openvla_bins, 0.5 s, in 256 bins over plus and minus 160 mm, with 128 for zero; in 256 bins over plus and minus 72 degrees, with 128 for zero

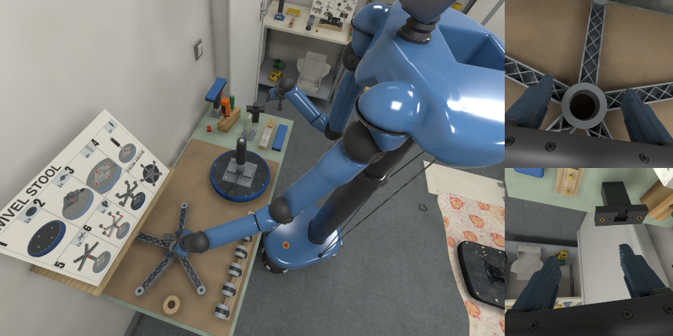R 124 -398 1345, -17 0 99, -98 13 -17, 72. L -337 325 998, -67 26 70, 29 -78 56, 84. Base. Camera 1129, 7 -57 -82

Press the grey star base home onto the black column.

128 128 128 128 128 128 195 128 128 129 128 128 128 228 128 128 128
